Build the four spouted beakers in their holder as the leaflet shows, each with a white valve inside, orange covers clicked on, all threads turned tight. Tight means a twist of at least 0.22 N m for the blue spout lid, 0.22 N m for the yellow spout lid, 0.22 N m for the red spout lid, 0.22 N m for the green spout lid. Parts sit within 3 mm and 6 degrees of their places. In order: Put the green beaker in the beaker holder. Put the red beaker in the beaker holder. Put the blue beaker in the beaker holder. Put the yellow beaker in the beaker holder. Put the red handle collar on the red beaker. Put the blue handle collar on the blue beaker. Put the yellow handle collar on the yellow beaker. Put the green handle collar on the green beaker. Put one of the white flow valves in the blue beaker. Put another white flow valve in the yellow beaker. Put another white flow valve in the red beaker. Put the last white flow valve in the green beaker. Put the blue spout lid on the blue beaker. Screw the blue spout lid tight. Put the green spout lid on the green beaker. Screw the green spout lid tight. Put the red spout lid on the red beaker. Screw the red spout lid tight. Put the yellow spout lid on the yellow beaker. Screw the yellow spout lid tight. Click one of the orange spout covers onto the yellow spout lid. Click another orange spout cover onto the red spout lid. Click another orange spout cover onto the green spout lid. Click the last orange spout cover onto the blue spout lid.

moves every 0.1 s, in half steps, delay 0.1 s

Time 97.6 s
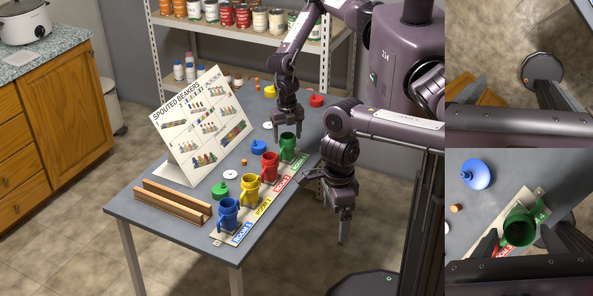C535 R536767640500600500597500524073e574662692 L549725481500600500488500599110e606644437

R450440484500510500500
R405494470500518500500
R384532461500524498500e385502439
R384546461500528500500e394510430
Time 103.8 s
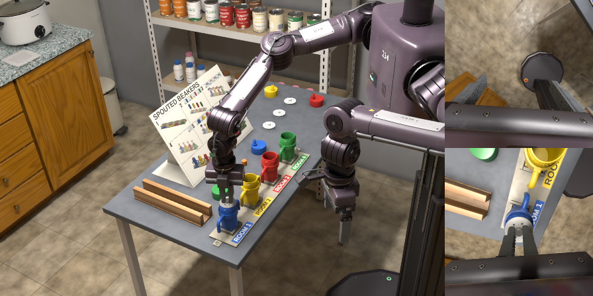C535 R482768555500600500598500481012e527669607 L549725480500600500488500599110e606644437

R503498506
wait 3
R504498502500500500515
hold
hold
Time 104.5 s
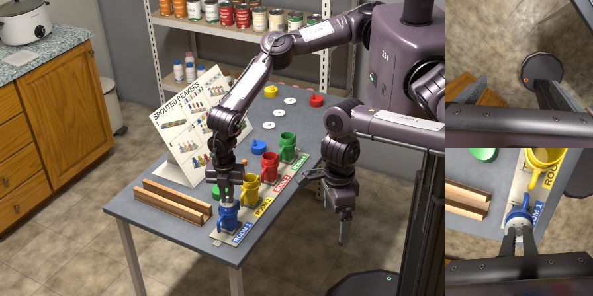C535 R482768555500600500598500481012e527669608 L549725480500600500488500599110e606644437

hold
hold
hold
hold
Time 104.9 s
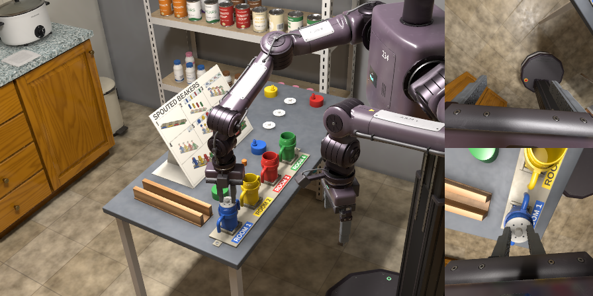C535 R482768555500600500598500481027e527669608 L549725480500600500488500599110e606644437

hold
R503478506500500500513
R506458515500502500500
R518460553500504500500
R531476593500508500500
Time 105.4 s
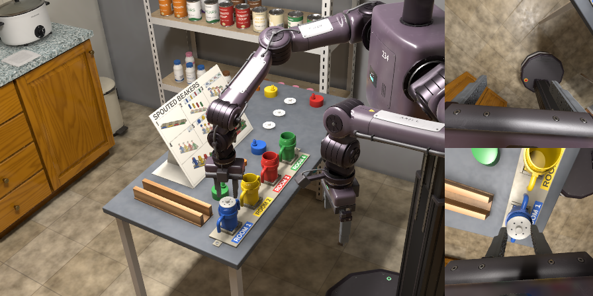C535 R483761560500600500598500480040e526665616 L549725480500600500488500599110e606644437

R534494615500512500500
R535508619500512498500
R538516618500512498500
R536518615500514500500
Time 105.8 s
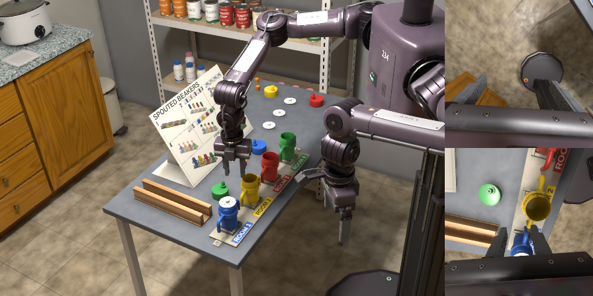C535 R490762582500600500596500472040e527664636 L549725481500600500488500599110e606644437

R536518615500514500500
R536516617500514500500
R536516617500516500500
R536518617500518498500e554498579
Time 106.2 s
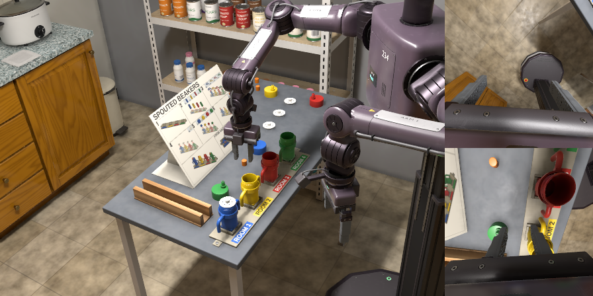C535 R498766610499600500592501460040e538664664 L549725480500600500488500599110e607644437

R538518618500518498500e559494574
R534516617500516500500e560496566
R536516617500516500500e565500561
R536516615500516500500e568502555
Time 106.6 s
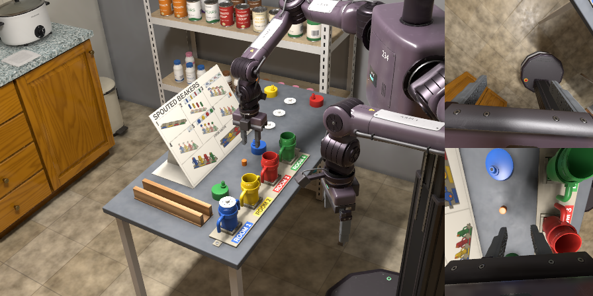C535 R506770636500600500586500449040e553664680 L549725481500600500488500599110e606644437

R536516615500516500500e567500547
R536516615500516500500e565498541
R534516615500516500500e559498532
R534518615500514500500e557496527
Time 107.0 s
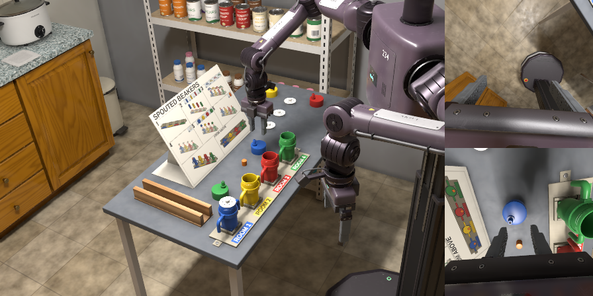C535 R513774662500600500579499438040e568663690 L549725481500600500488500599110e606644437

R534516613502514500500
R536516613502514500500
R536518611500512500500
R531520605500510500500
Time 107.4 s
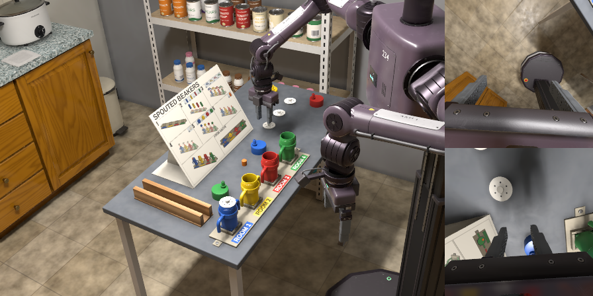C535 R520778687500600500572500431040e579663694 L549725481500600500488500599110e606644437

R524522578500508500500
R514522546
R506512519
R504502502
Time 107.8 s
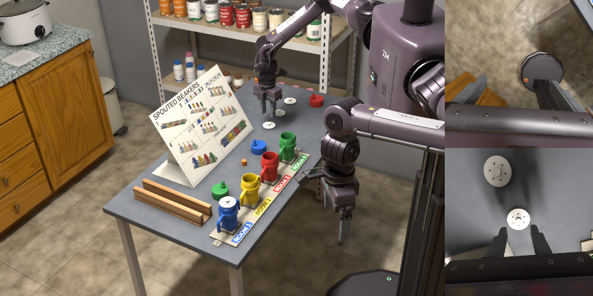C535 R524783699501600499570499428040e580664694 L549725481500600500488500599110e606644437

R502498498
hold
hold
hold
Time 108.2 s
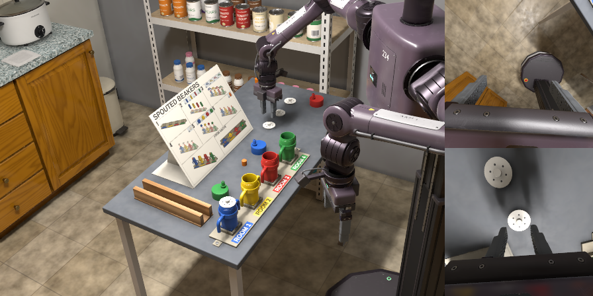C535 R524783700500600500570499428040e580664694 L549725481500600500488500599110e606644437

R501498496
R501498494
hold
hold
hold
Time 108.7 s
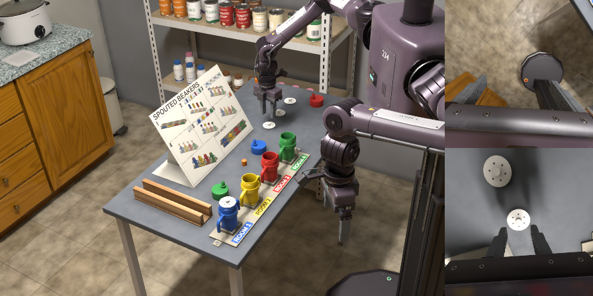C535 R524783699500600500570500428040e580664694 L549725481500600500488500599110e606644437

R502522500
R504548501
R504552499
R502540498
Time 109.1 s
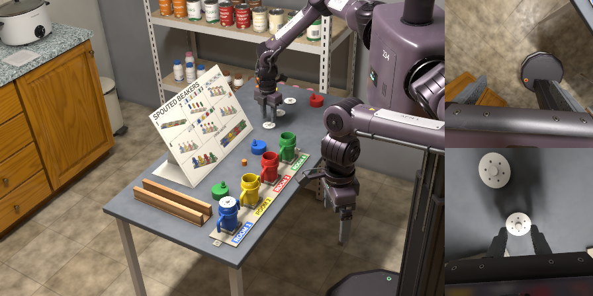C535 R524790699501600500570499428040e576665693 L549725481500600500488500599110e606644437

R502522500
hold
hold
R502496498502500502467
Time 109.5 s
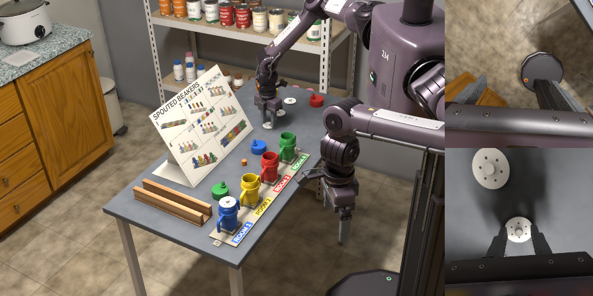C535 R524794699500600500570499428040e573668691 L549725481500600500488500599110e606644437

hold
R502498498500500500500
hold
hold
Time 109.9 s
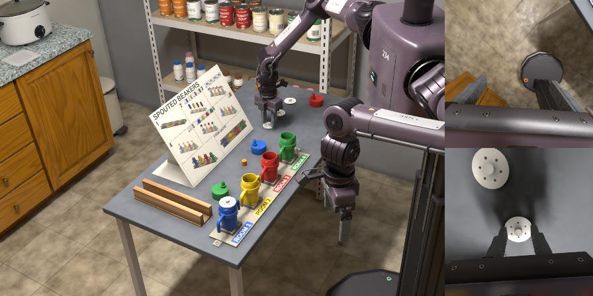C535 R524794699500600500570500428029e573668692 L549725481500600500488500599110e606644437

hold
hold
hold
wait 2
R500476498
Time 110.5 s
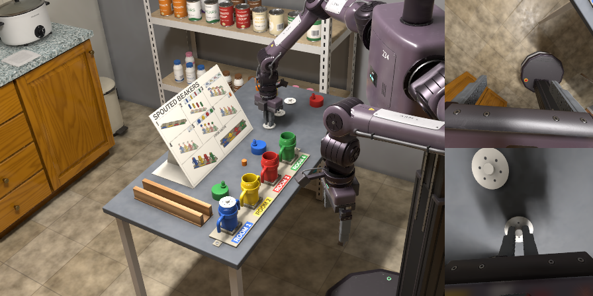C535 R524794699500600500570500428012e573668692 L549725481500600500488500599110e606644437

R499452490
R495436459500496500500
R489432426500492500500
R480440403500490500500
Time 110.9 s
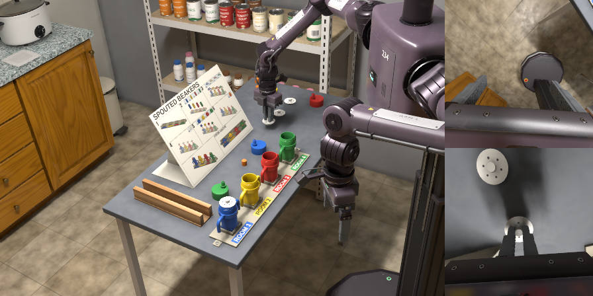C535 R523784693500600500571500430012e580664694 L549725481500600500488500599110e606644437

R478452390500488498500
R477462382500486498500e459492489
R477468382500484500500
R477468382500484500500
